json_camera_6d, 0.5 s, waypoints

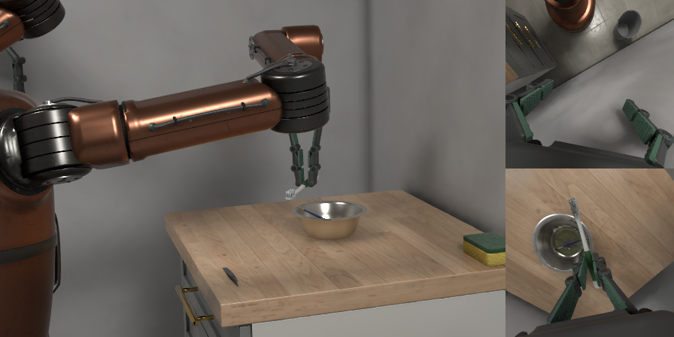R 109 15 1699, 4 98 21, -93 -4 36, 14. L -584 -168 1891, 4 98 20, -86 -7 50, 138. Camera 480, -4 -98 -21
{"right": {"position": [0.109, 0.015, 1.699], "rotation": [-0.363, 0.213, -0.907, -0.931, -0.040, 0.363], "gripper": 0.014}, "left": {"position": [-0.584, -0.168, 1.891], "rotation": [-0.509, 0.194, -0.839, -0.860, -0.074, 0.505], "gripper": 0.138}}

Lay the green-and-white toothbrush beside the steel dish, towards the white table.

{"right": {"position": [0.187, 0.043, 1.555], "rotation": [-0.874, 0.134, -0.466, -0.484, -0.167, 0.859], "gripper": 0.000}, "left": {"position": [-0.585, -0.168, 1.891], "rotation": [-0.509, 0.195, -0.838, -0.860, -0.075, 0.504], "gripper": 0.138}}
